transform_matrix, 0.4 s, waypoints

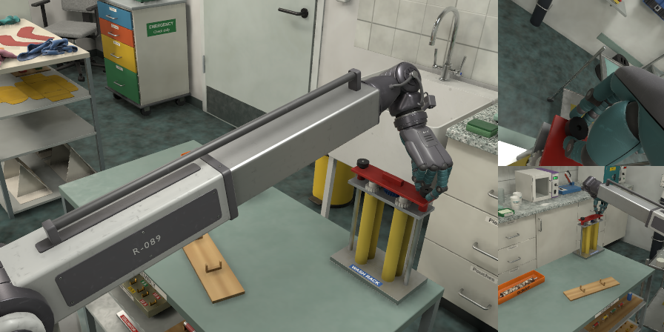R 854 77 273, 1 0 -100, 8 -100 0, 20, tips 15 29 122, 23 63 123, 6 64 123, -8 28 65, -16 31 57. Base. Camera 147 -568 818, 37 79 -49, 91 -41 2
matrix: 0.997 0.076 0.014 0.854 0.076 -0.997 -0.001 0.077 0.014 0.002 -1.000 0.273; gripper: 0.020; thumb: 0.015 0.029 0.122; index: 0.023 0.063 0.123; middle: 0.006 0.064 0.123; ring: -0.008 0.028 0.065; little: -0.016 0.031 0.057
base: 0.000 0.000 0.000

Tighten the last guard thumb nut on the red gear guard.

matrix: 0.997 0.076 0.013 0.854 0.076 -0.997 0.000 0.077 0.013 0.001 -1.000 0.274; gripper: 0.005; thumb: 0.017 0.044 0.118; index: 0.022 0.056 0.121; middle: 0.006 0.055 0.120; ring: -0.009 0.028 0.062; little: -0.016 0.031 0.058
